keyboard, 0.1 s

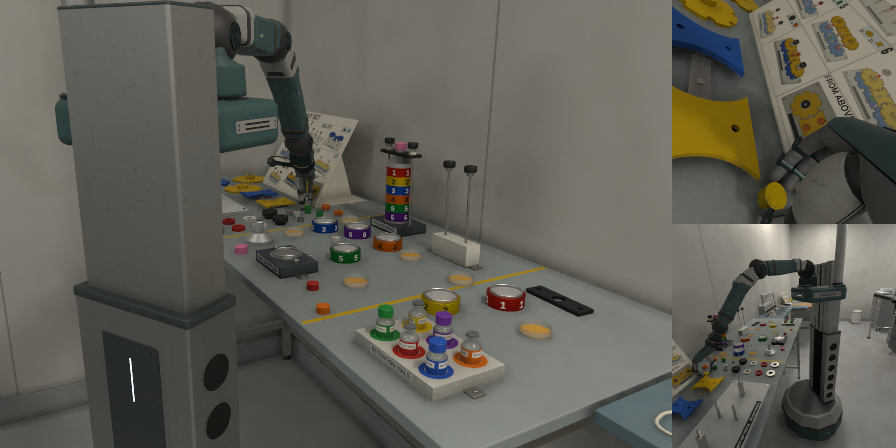R -92 427 1749, 0 100 0, 21 0 98, 27, tips 15 26 124, 24 68 126, 6 68 126. Base. Camera 444, 0 27 96, 100 -1 0

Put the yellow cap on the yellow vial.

> x10 thumb 0 1 0 index 0 -2 0 middle 0 -1 1
